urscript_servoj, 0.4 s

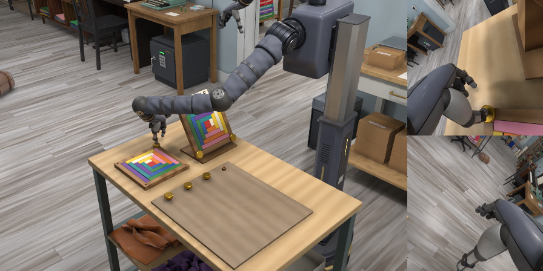R joints 111 11 -86 112 -104 97 -81, 434 48 392, 0 1 -100, 100 0 0, 96, tips 15 -12 123, 21 106 124, 4 106 125, -13 107 122, -28 104 102. L joints 18 54 -1 53 86 -90 -102, 430 548 41, 0 3 -100, -32 95 3, 30, tips 17 -15 124, 15 -78 126, 6 -43 74, -10 -40 66, -21 -39 59. Torso joints 779. Base. Camera -774 1639 992, 57 -65 -51, -76 -65 -2
servoj([1.9371, 0.1940, -1.4951, 1.9470, -1.8196, 1.6889, -1.4137]) # right
rq_move(0) # right
set_thumb([0.015, -0.012, 0.123]) # right
set_index([0.021, 0.106, 0.124]) # right
set_middle([0.004, 0.106, 0.125]) # right
set_ring([-0.013, 0.107, 0.122]) # right
set_little([-0.028, 0.104, 0.102]) # right
servoj([0.3222, 0.9342, -0.0256, 0.9201, 1.5002, -1.5791, -1.7791]) # left
rq_move(175) # left
set_thumb([0.017, -0.015, 0.124]) # left
set_index([0.015, -0.078, 0.126]) # left
set_middle([0.006, -0.043, 0.074]) # left
set_ring([-0.010, -0.040, 0.066]) # left
set_little([-0.021, -0.039, 0.059]) # left
set_torso([0.779])
set_base([0.000, 0.000, 0.0000])

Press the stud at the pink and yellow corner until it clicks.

servoj([1.9382, 0.1825, -1.4957, 1.9265, -1.8177, 1.6884, -1.4240]) # right
servoj([0.3382, 0.9236, -0.0294, 0.8747, 1.5094, -1.5955, -1.8110]) # left
rq_move(180) # left
set_thumb([0.013, -0.017, 0.125]) # left
set_torso([0.777])
